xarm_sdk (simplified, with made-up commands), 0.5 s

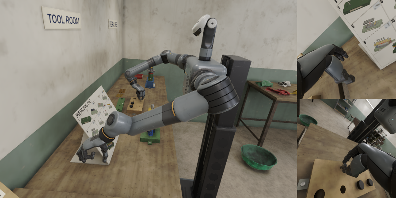R 436 -409 63, -8 4 -100, -88 46 9, 1, tips 16 33 123, 24 57 124, 6 44 70, -13 41 62. L 520 420 113, 0 0 -100, -100 -4 0, 65, tips 17 -6 123, 27 -87 125, 6 -87 125, -13 -40 66. Base. Camera 272 976 633, 6 -92 -38, -99 -9 6
right.set_servo_cartesian([435.5, -408.8, 62.8, 175.0, -0.1, -117.5])
right.set_gripper_position(7)
right.move_thumb(15.6, 33.3, 123.0)
right.move_index(24.4, 57.3, 124.2)
right.move_middle(5.6, 43.9, 70.3)
right.move_ring(-13.2, 40.6, 62.1)
left.set_servo_cartesian([520.0, 420.0, 112.9, -179.8, 0.3, -87.8])
left.set_gripper_position(575)
left.move_thumb(17.0, -5.8, 123.4)
left.move_index(27.3, -87.4, 124.8)
left.move_middle(5.6, -87.3, 124.8)
left.move_ring(-13.1, -40.2, 66.4)
base.move(0.0, 0.0, 0.0)

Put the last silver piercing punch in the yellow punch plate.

right.set_servo_cartesian([426.4, -376.3, 120.9, 175.1, 0.0, -113.7])
right.set_gripper_position(0)
right.move_thumb(18.2, 42.1, 120.3)
right.move_index(23.5, 48.7, 121.2)
right.move_middle(5.6, 43.9, 65.8)
right.move_ring(-13.2, 40.6, 58.9)
left.set_servo_cartesian([520.0, 420.3, 113.0, -179.8, 0.2, -87.8])
left.move_thumb(16.9, -5.9, 123.5)
left.move_index(27.4, -87.2, 124.8)
left.move_middle(5.6, -88.1, 124.1)
left.move_ring(-13.3, -40.2, 66.5)
